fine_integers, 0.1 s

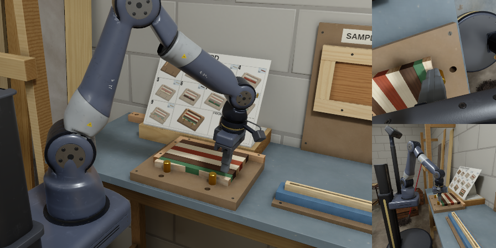R 342 -289 88, 0 11 -99, -100 0 0, 0. Base. Camera -556 -619 601, 83 42 -38, 46 -89 2
34216,-28944,8802,-21596,21634,1162,0,0,0,0

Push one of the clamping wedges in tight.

34401,-32273,8191,-21542,21603,1288,3,5,-2,1
